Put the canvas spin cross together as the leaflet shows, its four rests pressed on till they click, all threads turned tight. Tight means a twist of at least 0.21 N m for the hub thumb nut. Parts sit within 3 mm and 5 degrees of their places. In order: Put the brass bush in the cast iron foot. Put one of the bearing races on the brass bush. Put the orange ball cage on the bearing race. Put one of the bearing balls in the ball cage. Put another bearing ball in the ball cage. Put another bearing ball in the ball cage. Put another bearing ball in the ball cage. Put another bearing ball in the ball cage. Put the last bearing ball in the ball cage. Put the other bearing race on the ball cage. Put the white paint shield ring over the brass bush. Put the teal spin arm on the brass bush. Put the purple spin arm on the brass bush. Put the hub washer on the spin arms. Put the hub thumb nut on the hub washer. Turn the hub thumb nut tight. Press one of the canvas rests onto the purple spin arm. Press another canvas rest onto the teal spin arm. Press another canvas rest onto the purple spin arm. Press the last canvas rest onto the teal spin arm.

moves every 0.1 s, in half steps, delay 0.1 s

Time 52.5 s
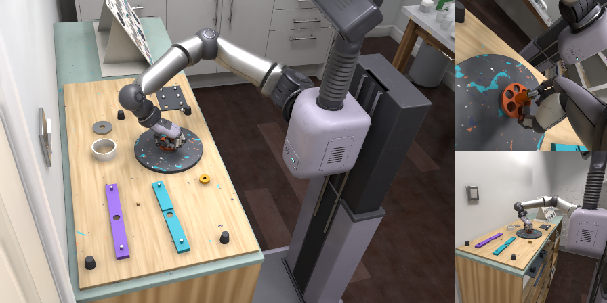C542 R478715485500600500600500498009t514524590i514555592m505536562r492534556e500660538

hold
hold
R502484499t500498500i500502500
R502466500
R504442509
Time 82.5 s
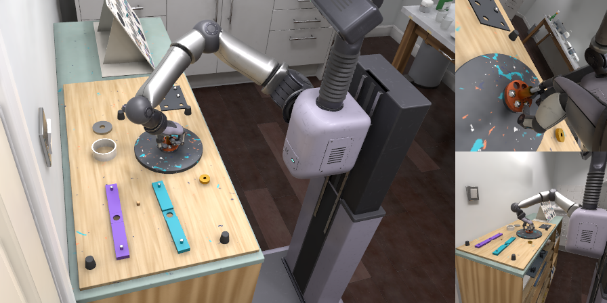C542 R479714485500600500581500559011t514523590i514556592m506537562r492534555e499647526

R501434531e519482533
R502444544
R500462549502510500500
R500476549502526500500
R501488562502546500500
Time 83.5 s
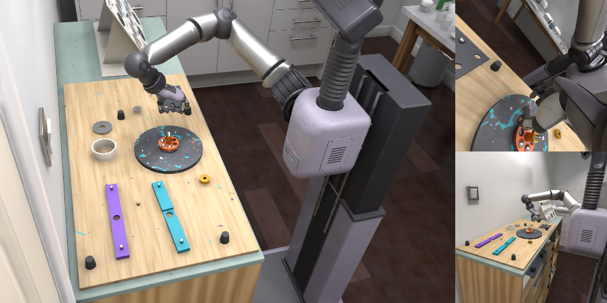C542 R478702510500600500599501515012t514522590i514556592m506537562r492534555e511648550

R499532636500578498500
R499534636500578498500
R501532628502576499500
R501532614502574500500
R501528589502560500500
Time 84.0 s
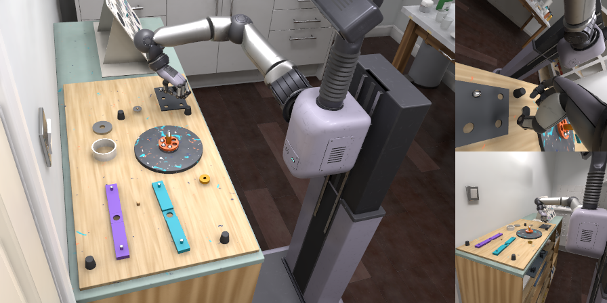C542 R477709539500600499591500458012t514522590i514556592m506537562r492534555e525661567

R501524564502542500500
R500522541502522500500
R500520527
R500518518
R500514508
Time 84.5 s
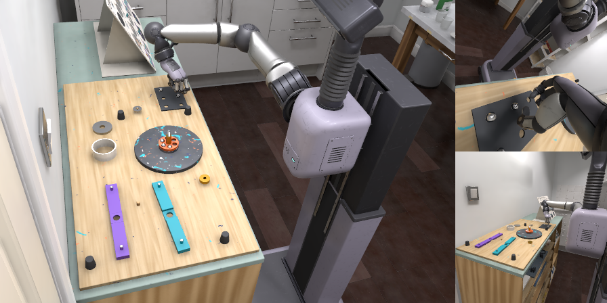C542 R477714554500600500574500433012t514522590i514556592m506537562r492534555e531670572

R501508502
hold
hold
hold
R500510498
R500520498
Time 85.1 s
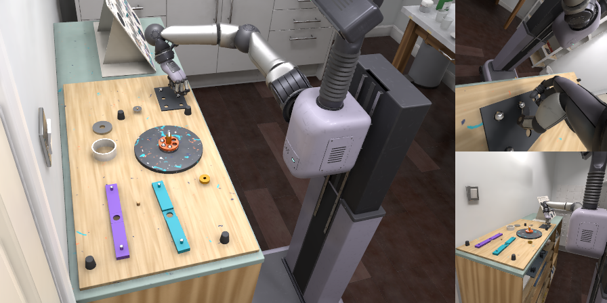C542 R477717555500600500574500433012t514522590i514556592m506537562r492534555e531670572

R500528500
R500528500t500504500i500495500
Rt500505500
R500508498500502500500i500495500
Ri501495500
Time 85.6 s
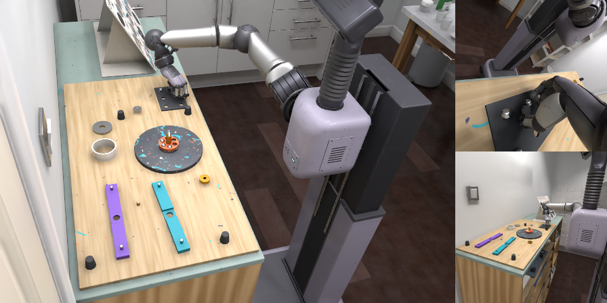C542 R477721555500600500574500433007t514525590i515553592m506537562r492534555e531671572

R502502499500500500500i501495500
Rt500497500i500499500
R500502500500500500500t500500499i500498498m500500499r500500499
Rt500502498i500497498m500500497r500500497
Ri501496498
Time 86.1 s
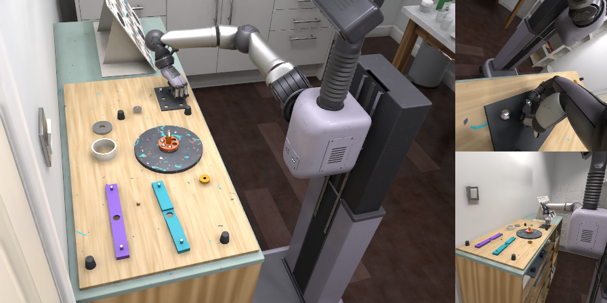C542 R477722555500600500574500433006t514525590i515550591m506537562r492534555e531671572

Ri500497499m500500497
Rt501502500i501496499m500500497r500500498
Rt500501500i500498500r500500498
Rr500501498
R500496498t500501500
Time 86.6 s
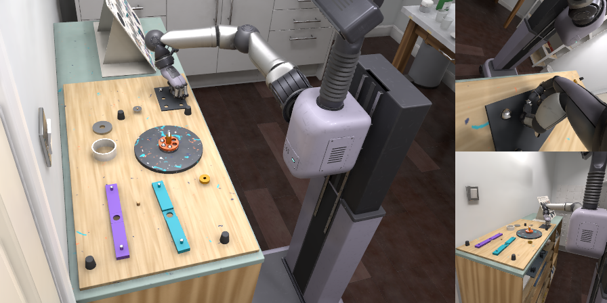C542 R477722555500600500574500433004t515527590i515549591m506537557r492534551e531671572

R500488498t500502500i500497499
R500480498m500500499
R501472496
R502472492m499500500
R501474486m500500501
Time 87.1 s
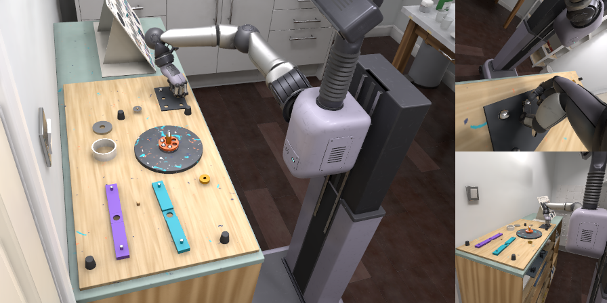C542 R477719555500600500574500433004t514526590i515548591m506537556r492535550e531671572

R501478480500502500500
R499482477500504500500
R498486473500520500500
R500488467500540500500
R500490457500564500500
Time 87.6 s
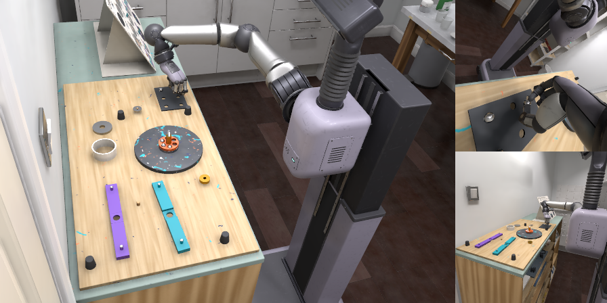C542 R477715551500600500572500430004t514526590i515548591m506537557r492535550e531670572

R499488446500580500500
R498488434498590500500e542574513
R498488423498594500500e545570509
R497490419498596500500t500502499i500498500r500500501
R498490417498596500500
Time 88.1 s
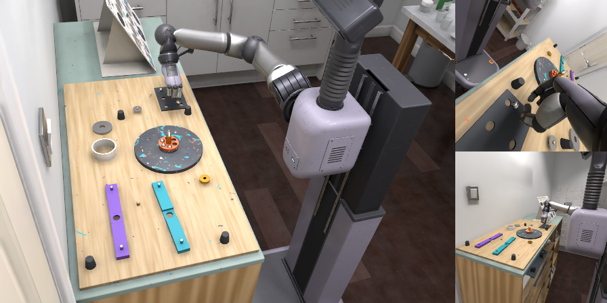C542 R477713540500600501524501403001t514528590i516546590m506537557r492535550e539683575

R498490415498596500500t500504501i500497501m499500506r500499505
R498490415500596500500t500504501i500497501
R496490415500596502500t500504501
R496490415498596501500t500504500
R497490427498582501500t500504500e496494501
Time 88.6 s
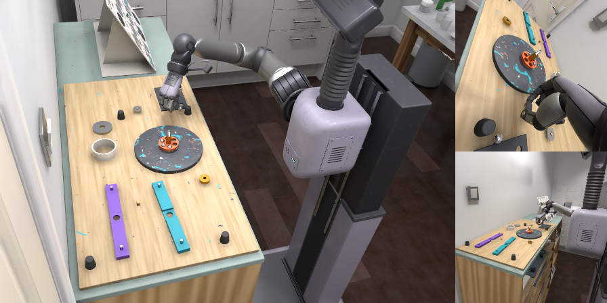C542 R476711523500600502455502411000t514532590i516543592m505536562r492534555e546691575

R499494452498552501500t500500499i500498499
Rt501502499i501496498m500500498r500500499
Rm500500497r500500498
Rr500500497
Rt500502499m500500497
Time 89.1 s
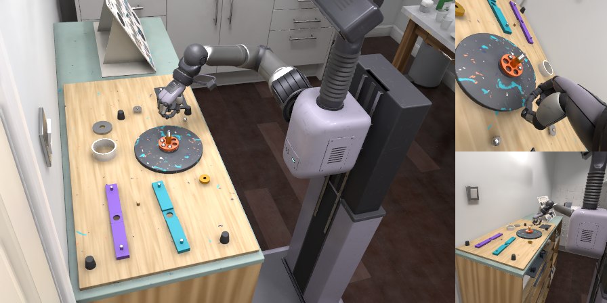C542 R475710513500600501426500433000t515533590i516542592m505537561r492534554e545690576

Rr500501498
hold
hold
Rr500500499
Rm500500499
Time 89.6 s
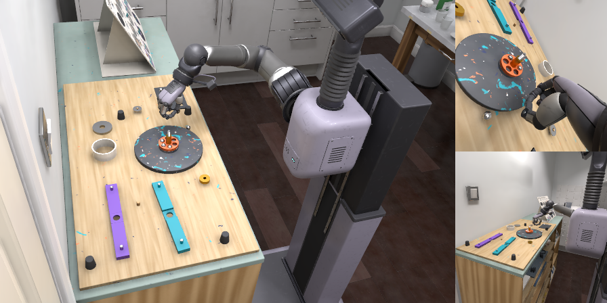C542 R476710513500600500426500433000t514533590i516542592m505537558r492535551e545690576

hold
Ri500498499
hold
hold
hold
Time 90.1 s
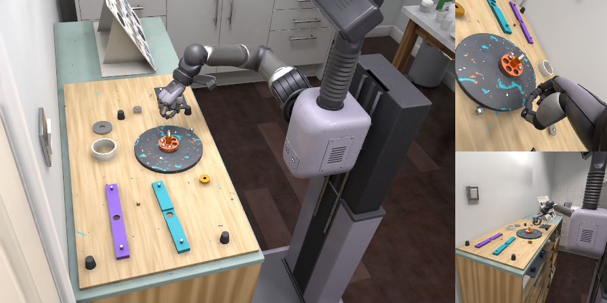C542 R476710513500600500426500433000t514533590i516542592m505537557r492535551e545690576

hold
hold
R503500497501492502500t500501499i500499499
R507502498500480506500t500497499i500503499m500500502r500500501
R516504496499460512500t500492500i499511500m500499503r500499503
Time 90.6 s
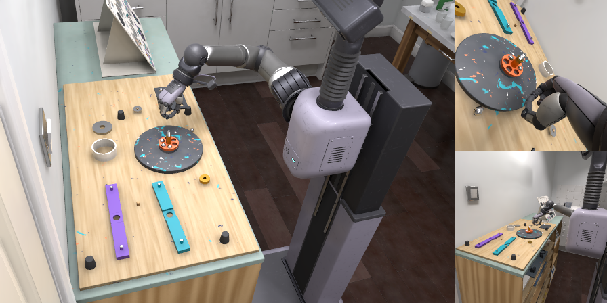C542 R476710513499600501428500431000t514533590i516543592m505537557r492535551e545690576

R522506495498442516500t500489501i498514500m500499503r500499504
R526508496499428520500t500490502i498512501m500500503r500500504
R528510497499420522500t500495500i499506500r500500502
R528510495499416522500m500501502e511524497
R530510495499416522500e501520494
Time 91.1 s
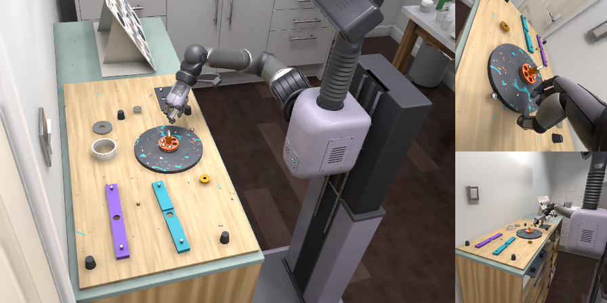C542 R480712513487599496466492406012t514522591i514557592m505536561r492534555e549695575

R528510495498416524500i500499500e495514495
R528510497498416524500e491504496
R528510497498416524500e488494499
R528510497500416525500e483480502
R528512497500416525500e480468505
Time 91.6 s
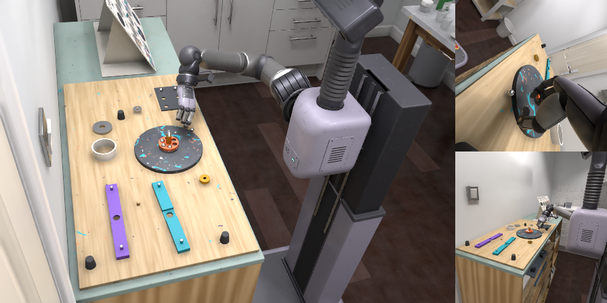C542 R486714512476596483528490405012t514522590i514557592m505537562r492534555e548697574

R528512497499416522500
R524510496499424520500
R519508497498436516500
R513504497499454512500
R511502499500470508500
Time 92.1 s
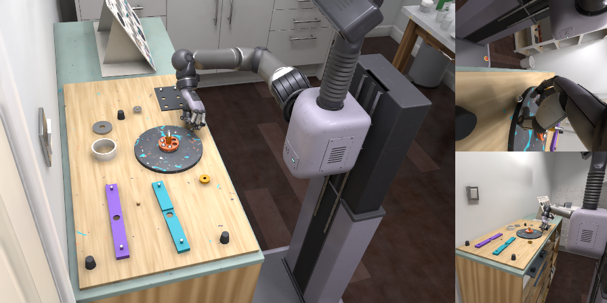C542 R491717511475591468575498434012t514522590i514557592m505537562r492534555e544691575

R504500499501484504500
R502500499501492502500
hold
hold
hold
hold
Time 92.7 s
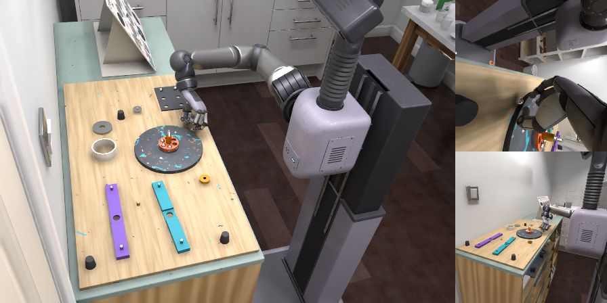C542 R492717511476591466582500442012t514522590i514557592m505537562r492534555e542689575

hold
R500500498
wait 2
R500510498
R500518498
R500526498
R500526498t500504500i500496500
R500518498t500505500i500495500
Ri500495500
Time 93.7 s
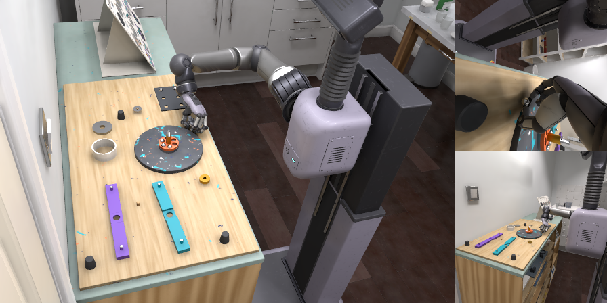C542 R492721511476591466582500442011t514522590i514556592m505537562r492534555e543689575

Ri500495500
Ri501495500
Rt500502500i501495500
Rt500499499i500498498
Rt501502498i501497497m500500498r500500498
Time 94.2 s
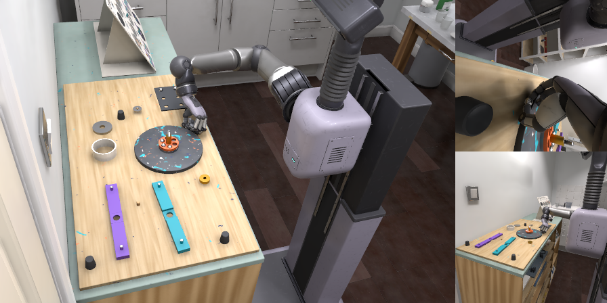C542 R492722511476591466582500442004t514526591i515550592m505537562r492534555e543689575

Rm500500497
Rt501504498i501497499r500500497
Rt500504499i500497500m500500497
Rr500500498
Ri500496499m500500497r500500498
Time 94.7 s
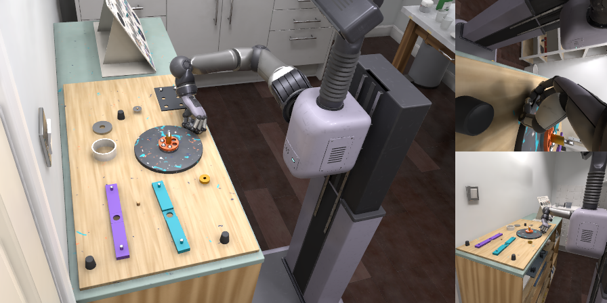C542 R492722511476591466582500442004t515527590i516549591m505537559r492534552e543689575

R500496498r500500498
R500488498
R500482498t501504499i501496498m500500498r500501498
R500478498
R500480498
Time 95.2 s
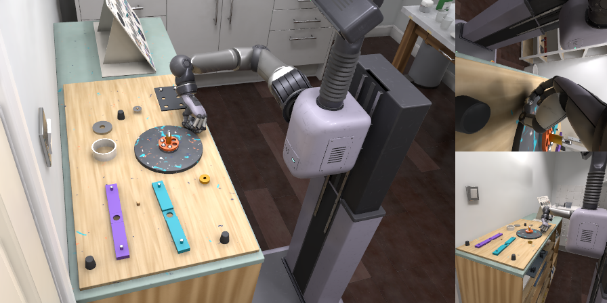C542 R492720511476591466582500442003t515527590i515549592m505537556r492534550e543689575

R500484498
hold
hold
hold
hold
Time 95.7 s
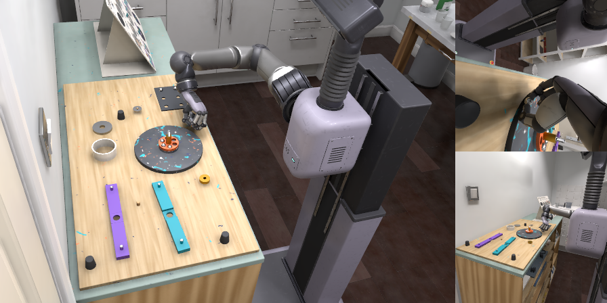C542 R492718511476591466582500442003t515527590i516549592m505537555r492535549e542689575

R497490497
R495484495
R492478492
R489480487498504500500
R489484487499514498500
R491490487498530493500e510504502
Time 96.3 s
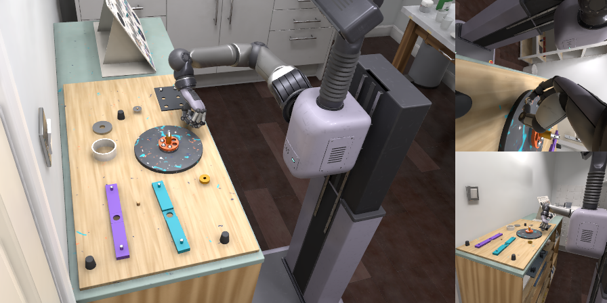C542 R490715510475591466581500442003t515527590i516549592m505537555r492535549e541686575

R493492488497554489500e526524502
R491492487494572484500e537540501
R489490485494584482500
R486490482493590480500
R484490480493592480500
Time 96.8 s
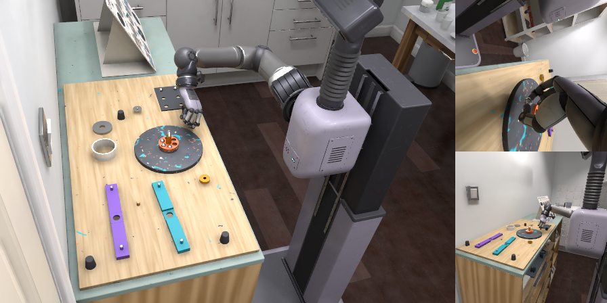C542 R488713508472592474553492416003t515527590i516549592m505537555r492535549e545691575

R482490479493592480500
R481490479492592482500
R481492477492592482500
R479492476493592480500e500492502
R479492476493590480500
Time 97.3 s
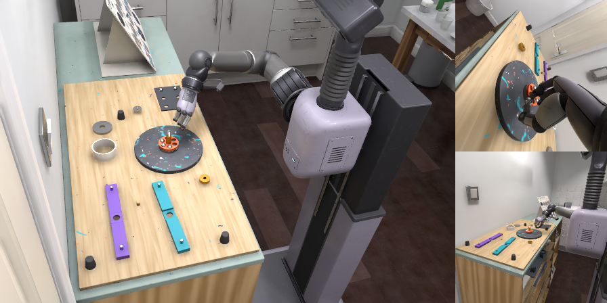C542 R484712504473596489487485402003t515527590i516549592m505537555r492535549e552694576

R477492476493590480500
R479492476492592482500
R479494478492592482500
R480494481492592482500
R482496483492592482500
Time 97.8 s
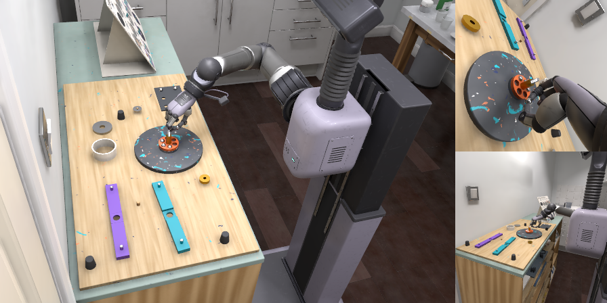C542 R480711500484599500428488432003t515527590i516549592m505537555r492535549e545686576

R483496484492592482500
R485498486494584484500
R486500488495570486500
R485506486496546491500
R483512484498526493500
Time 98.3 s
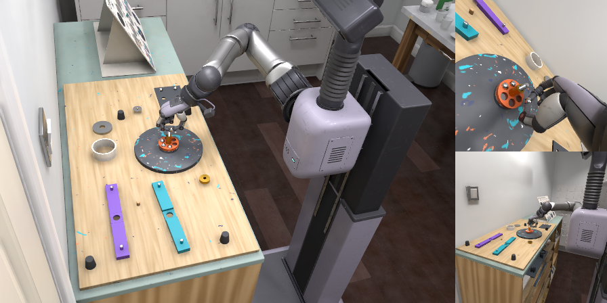C542 R477710497497600501401497488003t515527590i516549592m505537555r492535549e529668571

R487522486
R494528492
R499524496
R500516498t500503499m500501500r500501499
Rt500501500i500499500m500501500r500501500
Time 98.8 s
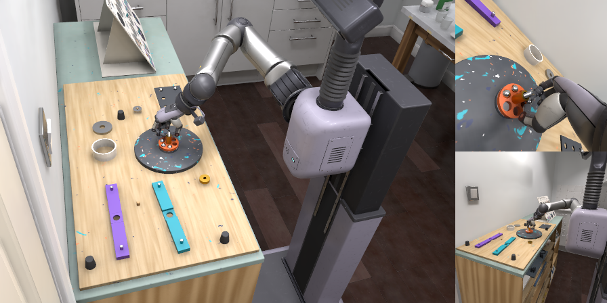C542 R474715495500600500400500500003t515527590i516549592m505537555r492535549e524663567

Rt500499500i500501500m500499500r500499500
Rt500498500i500502500m500499500r500499501
Rt500497500i500504500
Rt500497500
Ri499503500
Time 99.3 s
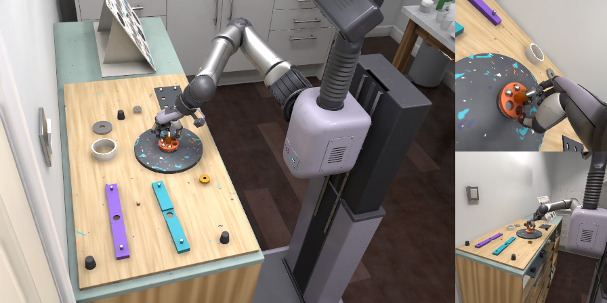C542 R474716495500600500400500499006t515524590i516550592m505536555r492534549e523663567

Rt500501500i499503501
Rt500501500
Ri500503501
Ri500503500
hold
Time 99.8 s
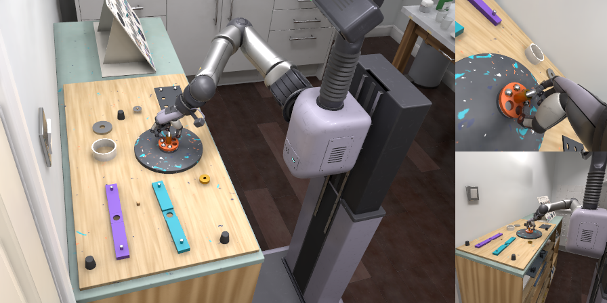C542 R475716495500600500400500499009t515524591i515554592m505536555r492535549e524663567

hold
hold
Ri500500501
hold
hold
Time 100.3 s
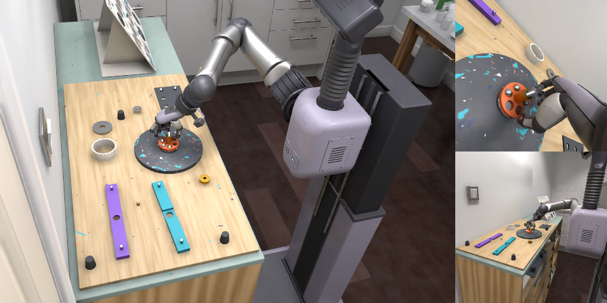C542 R474716495500600500400500499010t515524591i515556591m505536555r492535549e524663567

Ri500499501
hold
Ri500499500
hold
hold
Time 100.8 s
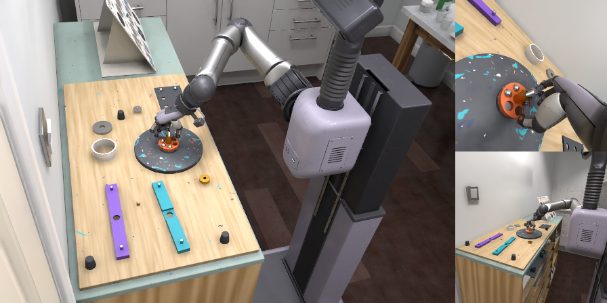C542 R474715495500600500400500499009t515523591i515554592m505536555r492535549e524663567

hold
hold
hold
hold
hold
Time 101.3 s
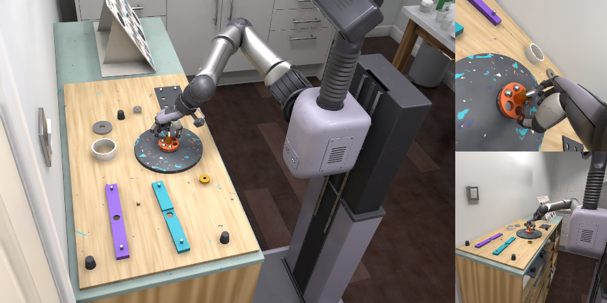C542 R474716495500600500400500499009t515523591i515554592m505536555r492535549e524663567

hold
hold
R500498498
R502488500t500498500i499503500m500500504r500500503
R501478502i499504500m500500505r500499504
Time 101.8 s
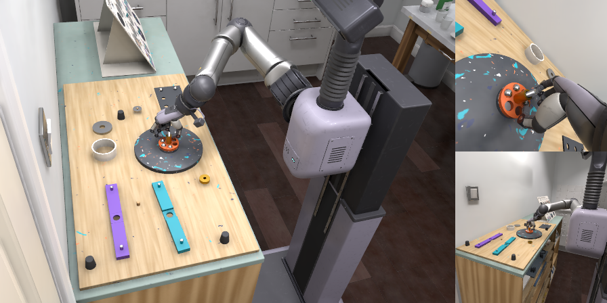C542 R474716495500600500400500499009t515523591i515554592m505536555r492535549e524663567

R499472514t500499500i499503500m500500505r500499505
R495476528502504500500i500501500m500500504
R491484543502520500500i500499500r500500502
R490492557500536500500m500500502
R485498585500556500500
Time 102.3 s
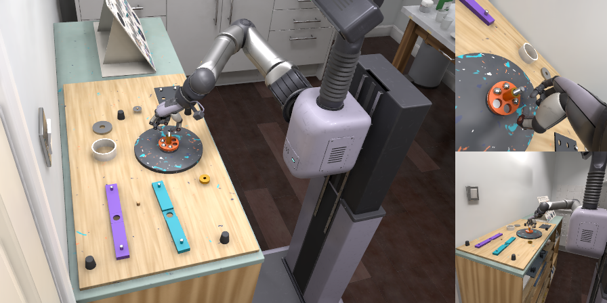C542 R474711500500600500400500502012t515522590i514557592m505536561r492533555e527665569

R481504611500568500500r500500501
R478510629502574500500
R478514637502576500500
R477514641502576500500
R478514641502578500500
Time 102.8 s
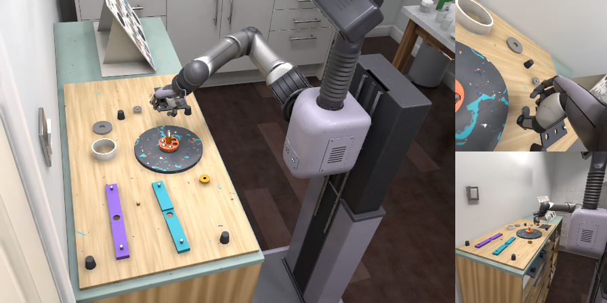C542 R470712522500600500412500547011t515522590i514557592m505536562r492534556e534674574

R476514640502578500500
R477514636502576500500
R479512625502568500500
R482510607502558500500
R487506577502542500500
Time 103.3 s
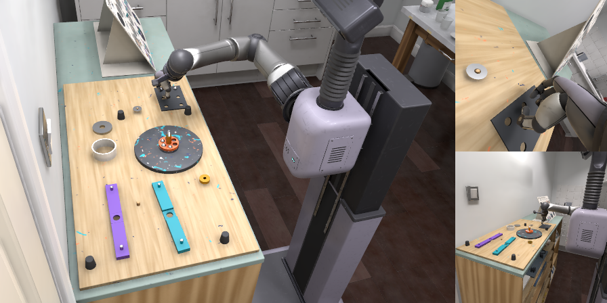C542 R465716551500600499450501586011t515522590i514557592m505536562r492534556e538680575

R492502549502528500500
R496500526
R499500512502508500500
hold
R500498500
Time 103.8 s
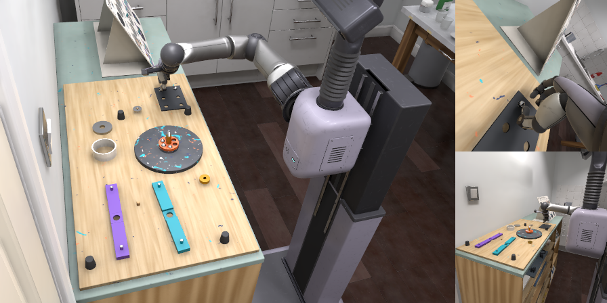C542 R463717563500600500469500595011t515522590i514557592m505536562r492534556e538679575

hold
hold
R500508498
R500520498
R500528500
R500528500t500504500i501496500
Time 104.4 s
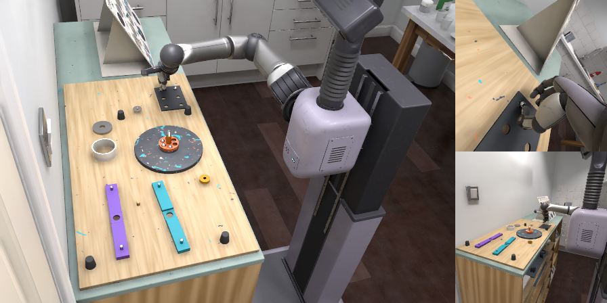C542 R463718563500600500469500595011t515522590i514557592m505536562r492534556e538679575

R500520500t500505500i501495500
R500510498i501495500
Ri500495500
Rt500497500i500495500
Ri500495500
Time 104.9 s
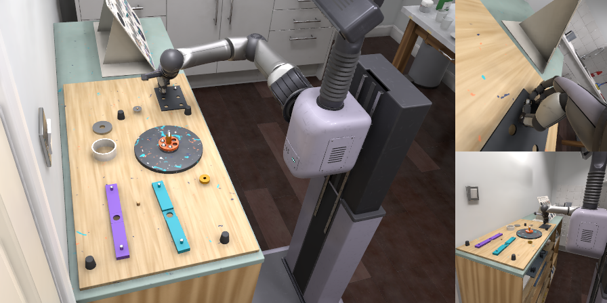C542 R463722563500600500469500595005t515526591i515551591m505536562r492534556e538679575

Rt500499500i500500501
Rt500503499i500499499m500500499r500500499
Rt500504499i500498499m500500497r500500497
Rt501504499i501497499
Rm500500497
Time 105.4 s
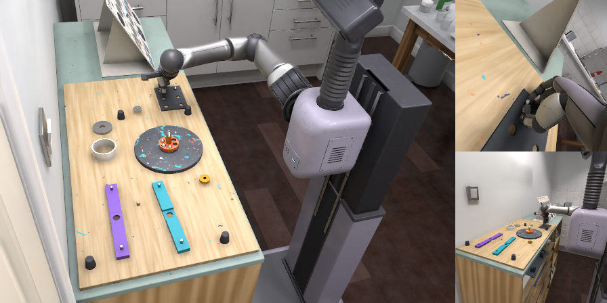C542 R463722563500600500469500595004t514526590i515548591m505536561r492534555e538680575

Rt500504499i500496499m500500497r500500498
Ri500496499r500500498
R499496498m500500497r500500498
R500490498
R500482498r500501498
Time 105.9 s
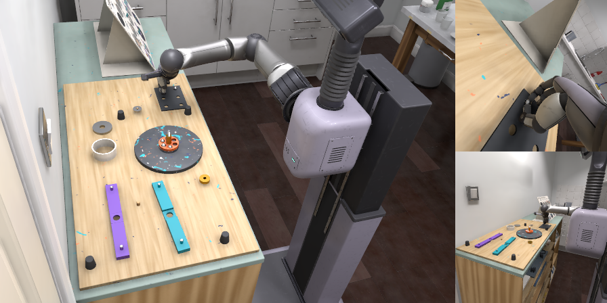C542 R463722563500600500469500595003t514526590i515548591m505536557r492534551e538679575

R500476498
R500478498t501505498i501495498m500501499
R500484498
R500490498r500501499
hold
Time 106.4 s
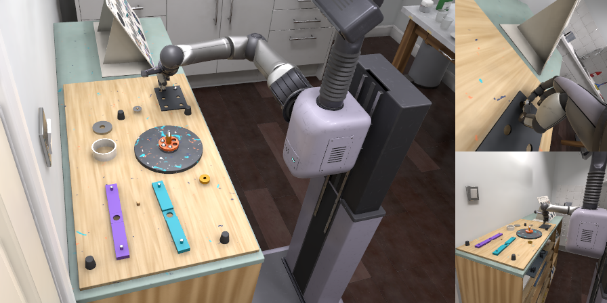C542 R463718563500600500469500595003t514526590i515547592m505537554r492535549e538679575

hold
hold
R504496483500502500500
R509492465
R517486440500504500500
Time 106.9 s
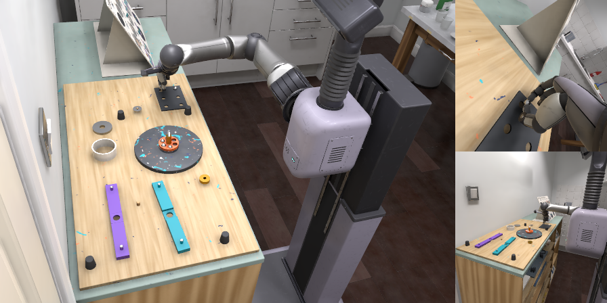C542 R463718562500600500470500595003t514526590i516547592m505537554r492536548e538679575

R522480421
R525476405500504500500
R527476400500504500500
R527476400500504500500
R527476400500504500500
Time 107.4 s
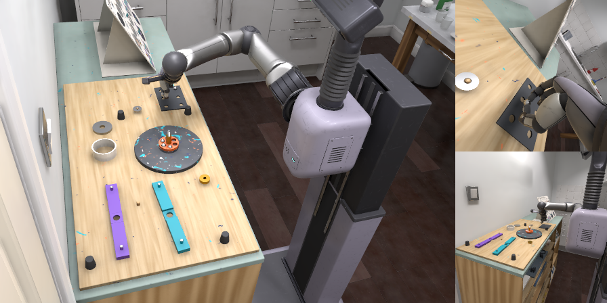C542 R467713545500600500472500596003t514526590i516547592m505537554r492536548e532672573

R527474400500504500500
R527474398500504498500e450422453
R527476398499504498500e453408441
R527476398499504498500e458400430
R527478400498506500500e462400419
